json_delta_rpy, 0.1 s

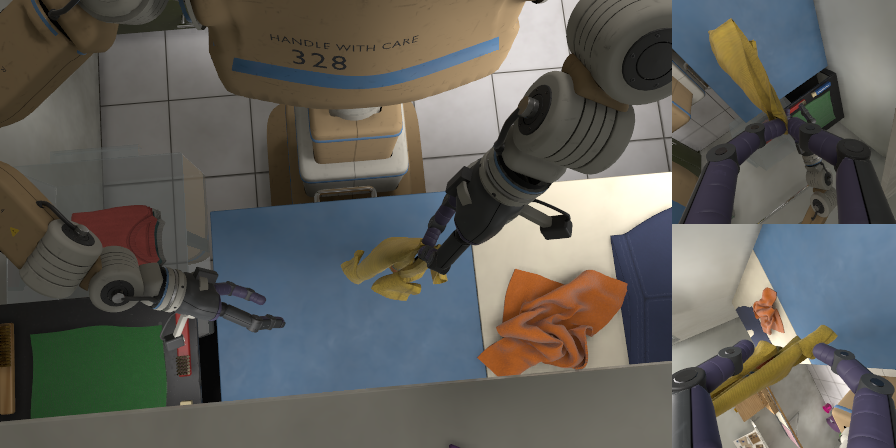R 411 -179 1101, 25 75 -61, -49 -44 -75, 55, tips 0 -36 146, 0 35 146. L 349 42 1345, 29 -35 -89, 83 -36 42, 0, tips 0 10 145, 0 -6 144. Base. Camera 395 -70 1972, -12 1 -99, 8 100 0

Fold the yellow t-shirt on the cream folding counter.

{"right": {"position": {"x": -1.6, "y": 1.1, "z": 0.2}, "rotation": {"roll": 0.8, "pitch": 1.5, "yaw": -1.1}, "grip": 0.44}, "left": {"rotation": {"roll": 1.1, "pitch": -0.9, "yaw": -2.9}}}
